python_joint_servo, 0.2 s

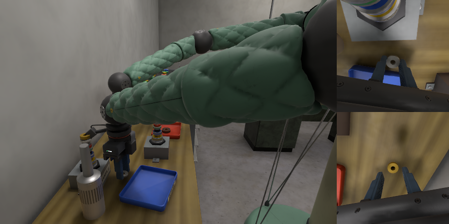R joints 83 -9 -108 55 -87 72 -72, 840 302 47, 0 0 -100, 69 73 0, 41. L joints 70 69 -92 100 79 -71 35, 707 520 27, -1 0 -100, 4 -100 0, 28. Torso joints 745. Camera 402 959 414, 31 -89 -34, -94 -34 1
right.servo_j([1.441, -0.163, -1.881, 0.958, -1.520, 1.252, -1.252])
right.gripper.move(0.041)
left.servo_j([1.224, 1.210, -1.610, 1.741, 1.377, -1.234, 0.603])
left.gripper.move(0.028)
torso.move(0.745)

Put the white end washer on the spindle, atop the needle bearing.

right.servo_j([1.442, -0.163, -1.881, 0.959, -1.521, 1.251, -1.250])
left.servo_j([1.256, 1.225, -1.580, 1.801, 1.390, -1.299, 0.636])
left.gripper.move(0.000)
